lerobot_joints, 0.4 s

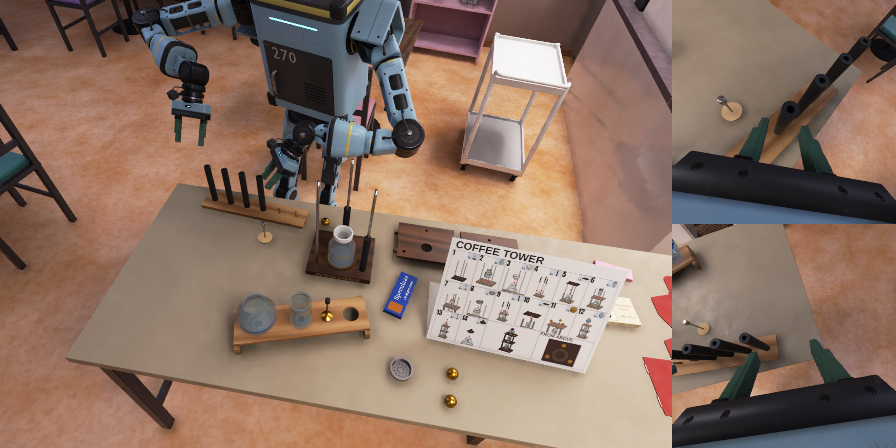R joints 84 56 -91 126 -138 66 -115, 456 -198 216, 55 15 -82, 26 -96 0, 70. L joints 57 42 -76 119 31 -58 38, 428 77 141, 49 -43 -76, -66 -75 0, 42. Torso joints 507. Base. Camera 1191 670 993, -61 -27 -74, -45 89 5
{"right_j1.pos": 83.5, "right_j2.pos": 55.6, "right_j3.pos": -90.9, "right_j4.pos": 126.3, "right_j5.pos": -137.8, "right_j6.pos": 66.0, "right_j7.pos": -115.1, "right_grip.pos": 63, "left_j1.pos": 56.7, "left_j2.pos": 41.9, "left_j3.pos": -75.6, "left_j4.pos": 119.3, "left_j5.pos": 31.0, "left_j6.pos": -57.6, "left_j7.pos": 38.2, "left_grip.pos": 38, "t1.pos": 506.7, "forward.pos": 0.0, "left.pos": 0.0, "turn_left.pos": 0.0}

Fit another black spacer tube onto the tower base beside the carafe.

{"right_j1.pos": 83.5, "right_j2.pos": 55.6, "right_j3.pos": -90.9, "right_j4.pos": 126.3, "right_j5.pos": -137.9, "right_j6.pos": 66.0, "right_j7.pos": -115.1, "right_grip.pos": 63, "left_j1.pos": 55.2, "left_j2.pos": 37.3, "left_j3.pos": -76.5, "left_j4.pos": 111.4, "left_j5.pos": 29.0, "left_j6.pos": -54.0, "left_j7.pos": 36.8, "left_grip.pos": 38, "t1.pos": 506.7, "forward.pos": -0.1, "left.pos": 0.1, "turn_left.pos": 0.0}
